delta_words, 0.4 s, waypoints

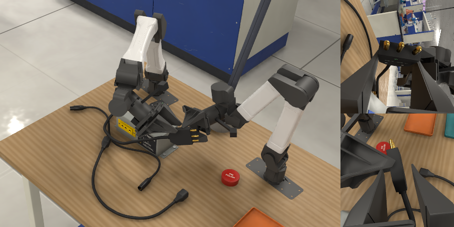R 81 1033 1216, 77 53 -35, -32 -16 -93, 43. L 116 1063 1212, -82 7 -57, -26 -93 26, 53. Camera 1234, 4 63 78, 100 -6 0

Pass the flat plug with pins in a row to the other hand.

R right 5 down 6 near 5 tipnear 3 ccw 2 tipright 3 L right 6 down 5 near 5 tipnear 1 ccw 2 tipright 1 close 10
